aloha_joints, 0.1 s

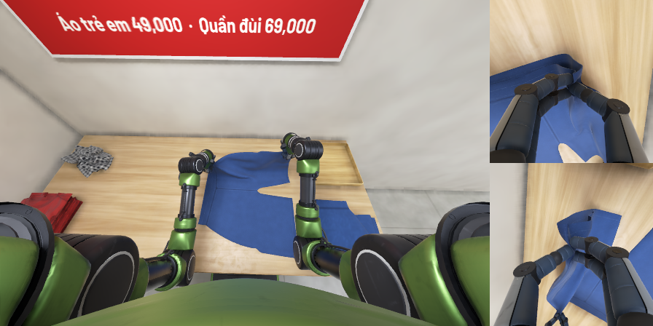R joints 0 4 120 14 -68 158, 583 -197 998, 32 0 -95, -89 -35 -30, 0, tips 0 -6 141, 12 7 143, -12 6 144. L joints -2 -3 112 16 -57 154, 561 182 903, 27 0 -96, 88 -40 25, 0, tips 0 6 141, 12 -7 144, -12 -6 144. Torso joints 657. Base. Head 0 57. Camera 103 0 1649, 54 0 -84, 0 -100 0
[-0.029, -0.044, 1.955, 0.284, -0.995, 2.683, 0.00, 0.000, 0.006, 0.141, 0.012, -0.007, 0.144, -0.012, -0.006, 0.144, 0.005, 0.067, 2.102, 0.251, -1.189, 2.765, 0.00, 0.000, -0.006, 0.141, 0.012, 0.007, 0.143, -0.012, 0.006, 0.144, 0.657, 0.000, 0.000, 0.000, 0.000, 1.001]

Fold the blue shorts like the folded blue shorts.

[-0.032, -0.052, 1.971, 0.281, -0.996, 2.687, 0.00, 0.000, -0.015, 0.129, 0.012, 0.011, 0.135, -0.012, 0.010, 0.136, 0.007, 0.000, 2.218, 0.256, -1.191, 2.750, 0.00, 0.000, 0.014, 0.129, 0.012, -0.009, 0.135, -0.012, -0.010, 0.136, 0.657, 0.000, 0.000, 0.000, 0.000, 1.001]
